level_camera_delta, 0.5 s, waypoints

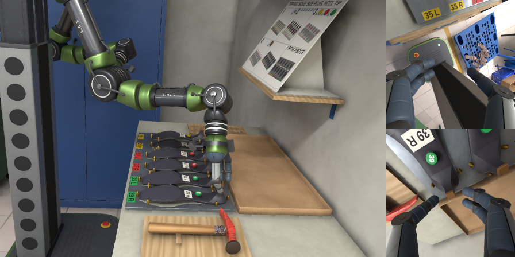R 123 452 840, 24 97 7, 27 -13 95, 41, tips 0 -30 145, 12 29 147, -12 28 147. L -295 359 1328, 1 91 -42, -35 -39 -85, 58, tips 0 39 146, 12 -37 147, -12 -37 147. Base. Camera 1321, 3 33 94, 100 -9 0

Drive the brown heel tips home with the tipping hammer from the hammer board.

R491472434494483510501t500500500i500501500m500500500 L500500500500500500499t500500500i500499500m500500500 B500500500
